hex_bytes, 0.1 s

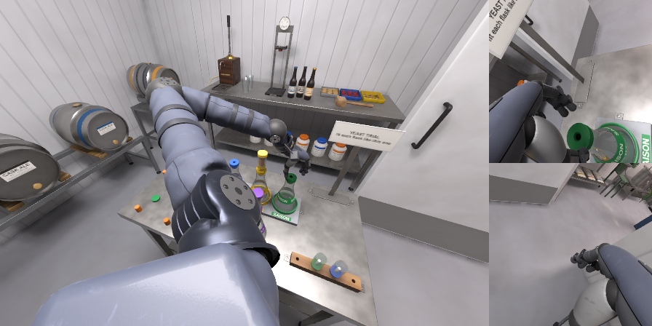R 496 352 -195, 0 100 0, 96 0 27, 96, tips 15 -12 123, 21 106 124, 4 106 125, -13 107 122, -28 104 102. L 198 450 459, 0 100 0, -96 0 -27, 53, tips 15 -12 124, 24 -81 125, 7 -80 125, -10 -41 65, -22 -40 58. Head 75 41. Camera 693, 0 66 76, 100 0 0

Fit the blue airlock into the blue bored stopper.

8008008008008008000008008008008008008008008008008008008008008008008B47E97FF8037FD8CC723800800800800800800800800800800800800800800800800800
